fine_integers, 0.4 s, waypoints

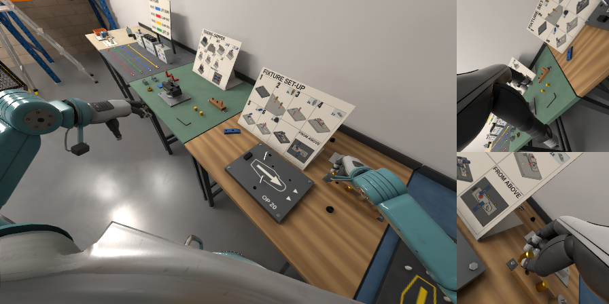R 497 -292 78, 20 -1 -98, 95 -26 19, 10, tips 15 35 124, 24 60 125, 6 60 124. L 398 418 242, 37 18 -91, -85 46 -25, 96, tips 15 12 123, 21 -106 124, 4 -106 125. Base. Camera 112 20 576, 60 16 -78, 26 -97 0
49658,-29194,7801,23861,18276,2288,1035,1530,3481,12392,2419,6049,12522,645,5984,12426,39845,41825,24177,-14505,23034,-562,9600,1515,1195,12310,2121,-10564,12425,405,-10617,12530,0,0,0

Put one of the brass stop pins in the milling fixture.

49914,-21799,8302,21211,18961,4664,0,1635,4255,12132,2306,5553,12324,633,5605,12251,39865,41820,24159,-14509,23034,-562,9600,1512,1192,12311,2122,-10561,12426,405,-10614,12531,30,5,-3
